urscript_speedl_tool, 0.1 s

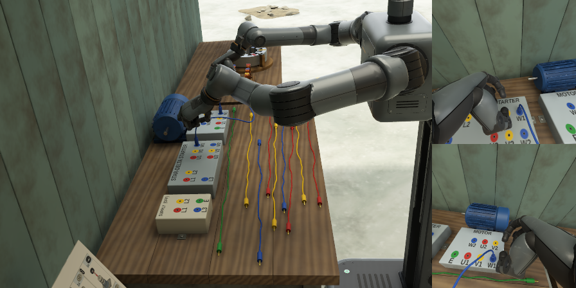R -44 652 1704, -9 89 -44, -93 8 35, 10, tips 17 28 108, 26 65 109, 6 44 75, -13 41 67. L -130 657 1396, 2 89 45, 99 -9 14, 10, tips 17 -28 108, 26 -65 109, 6 -44 75, -13 -40 67. Base. Camera 814, -5 47 88, 100 10 0

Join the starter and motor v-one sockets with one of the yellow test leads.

speedl(in_tool([-0.056, -0.075, -0.031, -0.28, -0.99, -0.04]), a=5) # right
rq_move(229) # right
set_thumb([0.000, 0.000, 0.000]) # right
set_index([0.000, 0.000, 0.000]) # right
set_middle([0.000, 0.000, 0.000]) # right
set_ring([0.000, 0.000, 0.000]) # right
speedl(in_tool([-0.229, 0.089, -0.084, 0.22, -1.04, -0.04]), a=5) # left
rq_move(228) # left
set_thumb([0.000, 0.000, 0.000]) # left
set_index([0.000, 0.000, 0.000]) # left
set_middle([0.000, 0.000, 0.000]) # left
set_ring([0.000, 0.000, 0.000]) # left
set_base([0.000, 0.000, 0.00])
